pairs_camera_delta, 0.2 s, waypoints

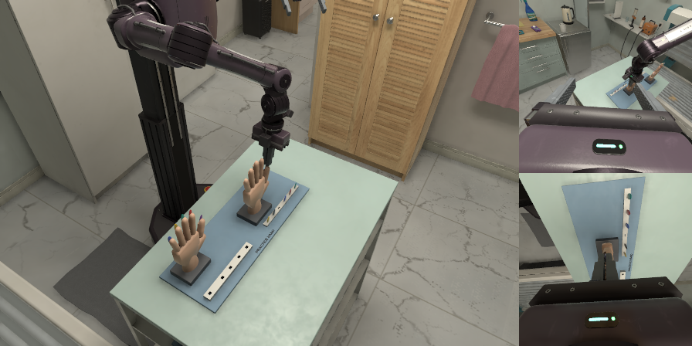R 26 -39 1338, -9 79 60, 84 39 -38, 2. L 152 -528 1342, 22 92 -33, -96 15 -21, 110. Base. Camera 1107, 0 -70 -71

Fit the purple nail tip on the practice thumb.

R: position x=+0 y=+2 z=+1 rotation rx=-0.2 ry=+0.6 rz=+0.5 grip=+14 | L: position x=+1 y=+0 z=+0 rotation rx=+0.0 ry=+0.0 rz=+0.0 | base forward=+0 left=+0 turn_left=+0.0
